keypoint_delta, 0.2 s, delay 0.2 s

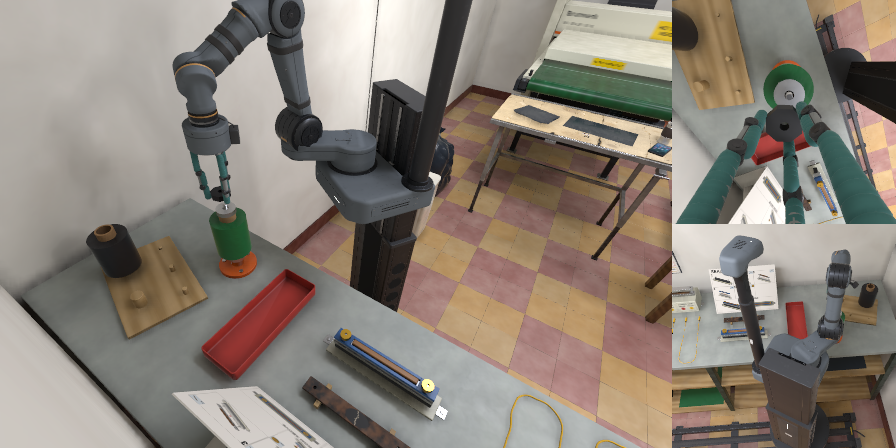R -288 539 732, -1 100 0, 28 1 96, 48. Base. Camera 847, 2 66 75, 100 -3 0

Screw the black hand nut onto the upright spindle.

R503513498504500509498499492 B500500500
